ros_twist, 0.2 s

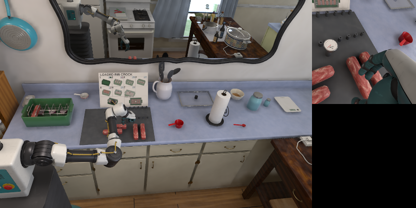R 440 -578 159, 2 17 -98, 58 -80 -12, 42, tips 15 18 124, 24 75 126, 6 75 125, -10 41 66, -22 39 59. Base. Camera -645 -574 1312, 73 -14 -66, -12 -99 7

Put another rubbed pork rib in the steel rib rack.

twist: {linear: {x: -0.033, y: -0.134, z: -0.009}, angular: {x: 0.13, y: -0.06, z: -0.69}}
gripper: {position: 0.042}
thumb: {thumb_x: 0.000, thumb_y: 0.000, thumb_z: 0.000}
index: {index_x: 0.000, index_y: 0.000, index_z: 0.000}
middle: {middle_x: 0.000, middle_y: 0.000, middle_z: 0.000}
ring: {ring_x: 0.000, ring_y: 0.000, ring_z: 0.000}
little: {little_x: 0.000, little_y: 0.000, little_z: 0.000}
cmd_vel: {linear: {x: 0.000, y: 0.000}, angular: {z: 0.00}}
